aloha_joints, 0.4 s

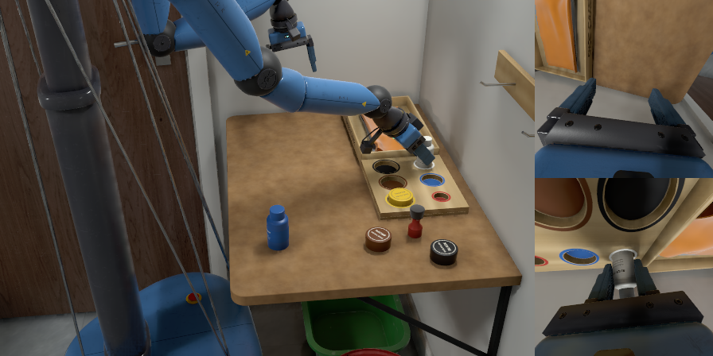R joints -14 24 47 -7 -31 11, 674 -84 52, 63 9 -77, -13 99 1, 37. L joints 5 -4 115 3 -101 77, 437 235 174, 17 -3 -98, -97 15 -18, 93. Torso joints 778. Base. Camera 32 -1314 862, 17 82 -54, 97 -22 -4
[0.083, -0.078, 2.007, 0.046, -1.757, 1.342, 0.99, -0.243, 0.412, 0.822, -0.128, -0.546, 0.199, 0.40, 0.778, 0.000, 0.000, 0.000]

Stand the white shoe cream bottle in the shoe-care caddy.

[0.083, -0.078, 2.007, 0.046, -1.757, 1.342, 0.99, -0.242, 0.410, 0.818, -0.128, -0.533, 0.200, 0.55, 0.778, 0.000, 0.000, 0.000]
